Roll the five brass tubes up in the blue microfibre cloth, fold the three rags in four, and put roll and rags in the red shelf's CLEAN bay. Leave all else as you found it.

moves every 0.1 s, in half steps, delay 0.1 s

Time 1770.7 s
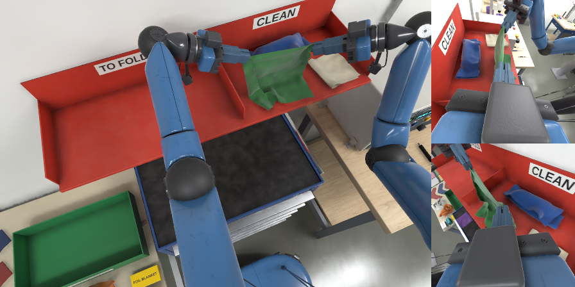C564 R565633384414545523526499597002e615664316 L520628372592536519520500402002e488624286

R495514514500502498500 L495512510498494504500
R497508506
L500500500
R502498498
hold
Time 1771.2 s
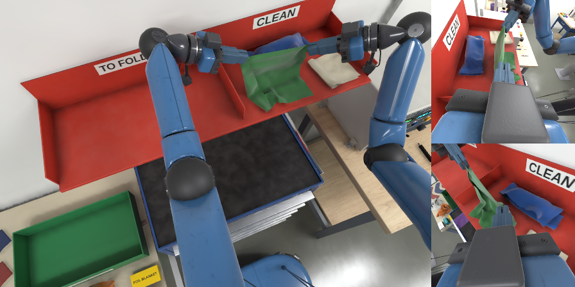C564 R564636387415547524527500596002e614664316 L519630374590538521523500403002e488624286

hold
hold
hold
L498498498
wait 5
R503482494500500502500 L503486492502498498500
R505464486503500506500 L508472481502498496500
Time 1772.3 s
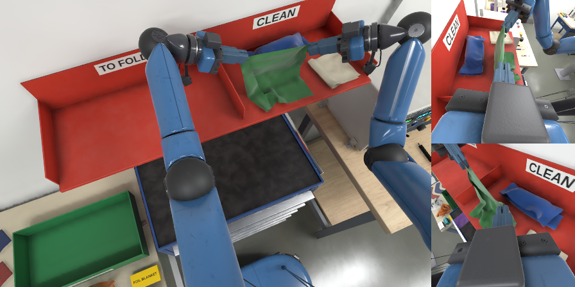C564 R564635387415547524526500596002e614664316 L519630374590538521523500403002e488624286

R506448477503500510500 L511462471501498494500
R507438471503500514500 L515454463501498494500
R509434467503500514500 L518452458501496492500
R511436465503500514500 L520458456501496492500
R512444459503500512500 L524474452503494494500
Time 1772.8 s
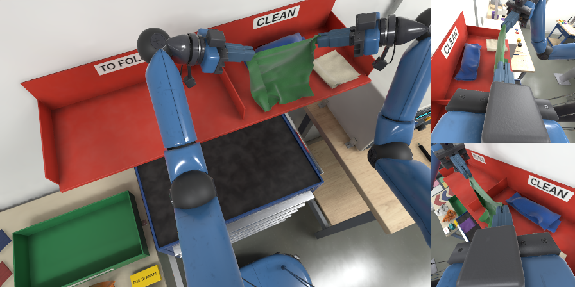C564 R566621381411538525527500596002e616662317 L523619367591533525527500404002e489637284

R514454451503502510500 L527490447503492494500
R517458446503502510500 L529498441501492492500
R519458444503502510500 L529502439501492494500
R517462444503502508500 L529506441501492494500
R513466445503502508500 L527512443501492494500
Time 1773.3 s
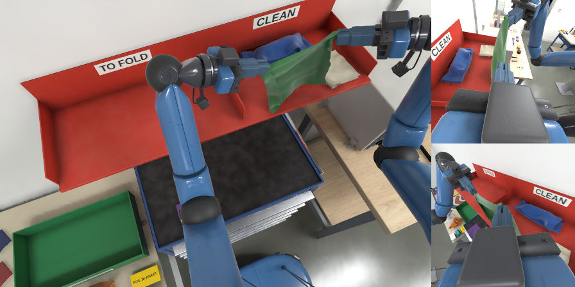C564 R570608368408528528529500596002e621663316 L530616352590527534535501406002e492656277

R503476447501502506500 L524526450500490496500
R492488451500502504500 L520542458500490500500
R484496451502502504500 L517552462500490500500
R482498451502502504500 L517556464500490500500
R482498453500502504500 L519558466500490502500
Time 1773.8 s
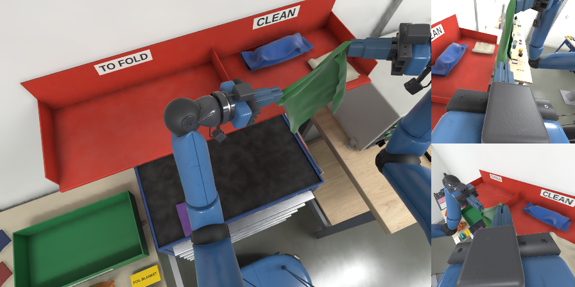C564 R570603353408523531531500595002e622666314 L537624338587523543544500410002e497673265

R480500454500502504500 L519558466498490502500
R476506456500504502500 L518562474498490502500
R470512458500504502500 L517568482498490502500
R463518463500504502500 L515572491498490502500
R459520468500504502500 L514572497498492502500
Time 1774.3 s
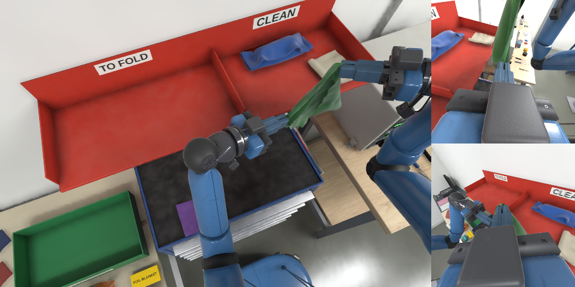C564 R563605340408522533534500594002e616671311 L543640330583522551552501415002e504688250

R464516475 L512562499496494502500
R474510482502502504500 L508548499496494504500
R487502489502502504500 L504532500
hold
hold
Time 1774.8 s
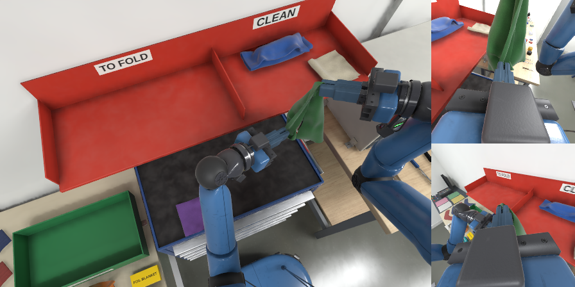C564 R555610334409522535536499593002e609677305 L545652329580522556557501418002e507694240

L500512502496500502500
hold
L498512502
hold
hold
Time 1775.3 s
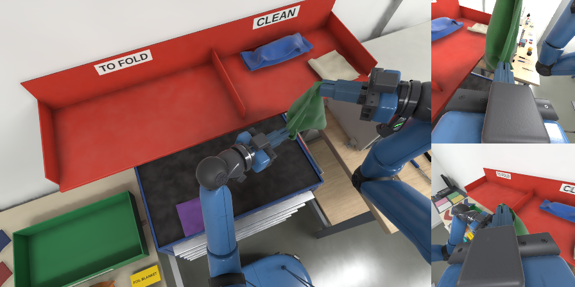C564 R555610334409522535536499593002e609677306 L546652329580522556557500418002e508694239

hold
hold
hold
L490508499496500504534
L479506494495500507500
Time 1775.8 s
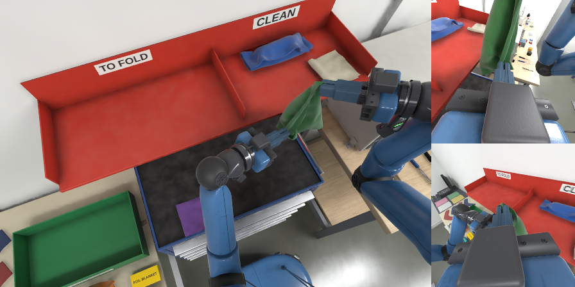C564 R555610334409522535536499593002e609677306 L546652329580522556557501418002e508694239

L469514489
L463524485493500507500
L460522483495500507500
L463516485496500504500
L469514487496500504500
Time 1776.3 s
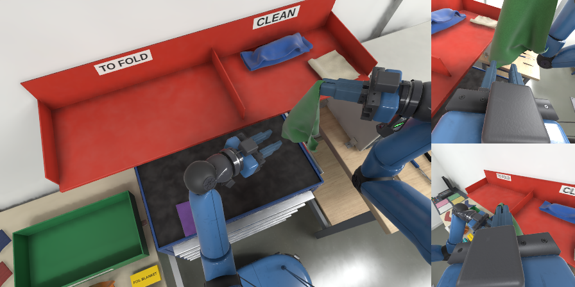C564 R555609334409520536536499593002e609677306 L538655326579527555557500418036e505695237

L477510490
hold
L498500498
hold
hold
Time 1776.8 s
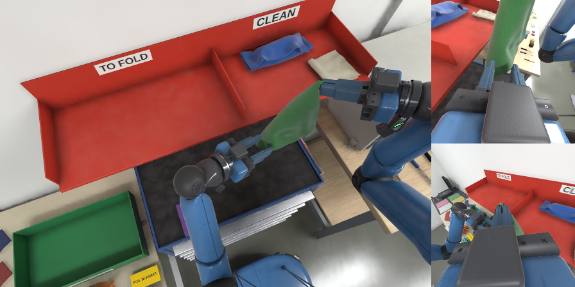C564 R555609334409521536536500593002e609677305 L532657324579529554557500418036e503695236

hold
hold
L500500500
hold
hold
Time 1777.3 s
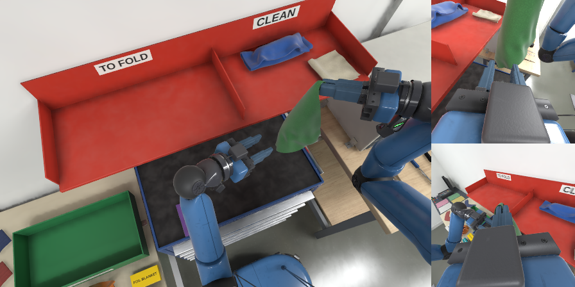C564 R555610334409521535536500593002e609677305 L532657324579529554557500418036e503695236

hold
hold
hold
hold
hold
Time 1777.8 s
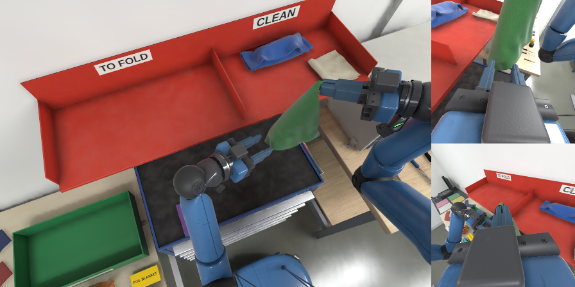C564 R555610334409521535536500593002e609677305 L532657324579529554557500418036e503695236

hold
hold
hold
hold
hold
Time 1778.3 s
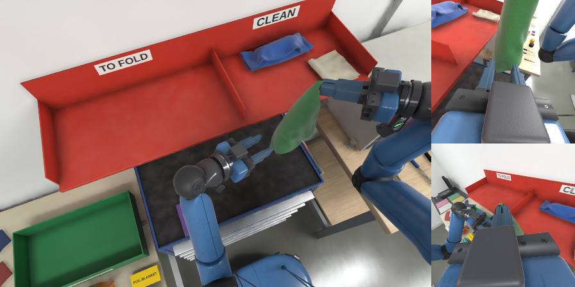C564 R555610334409521535536500593002e609677305 L532657324579529554557500418036e503695236

hold
hold
hold
hold
hold
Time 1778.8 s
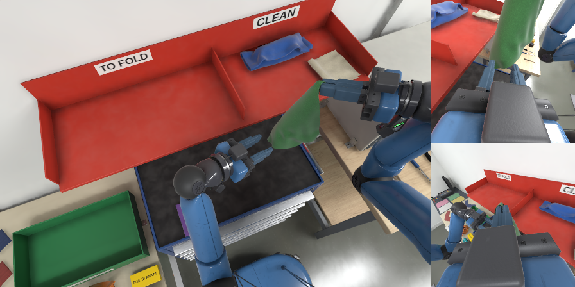C564 R555610334409521535536500593002e609677305 L532657324579529554557500418036e503695236

hold
hold
hold
hold
hold
